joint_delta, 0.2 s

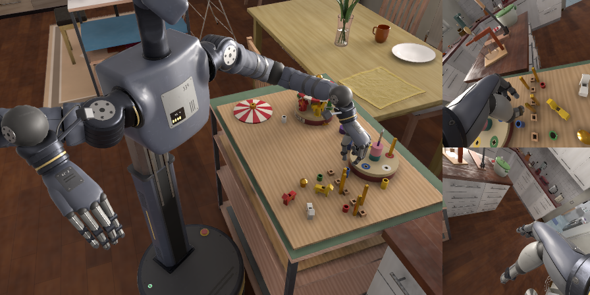R joints 67 124 -35 132 112 -71 20, 304 -408 1329, 0 0 -100, 100 0 0, 96, tips 15 -12 123, 21 106 124, 4 106 125, -13 107 122, -28 104 102. L joints 8 55 -6 103 60 -62 9, 514 376 1009, -3 -16 -99, -99 12 1, 9, tips 15 -29 124, 15 -64 126, 7 -43 74, -10 -40 66, -22 -39 59. Torso joints 845. Base. Camera 796 -569 1903, -51 54 -67, 76 65 -5

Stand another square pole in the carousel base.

L502497486476553517405499t500500500i501500500m500500500r500500500l500500500 B500500500
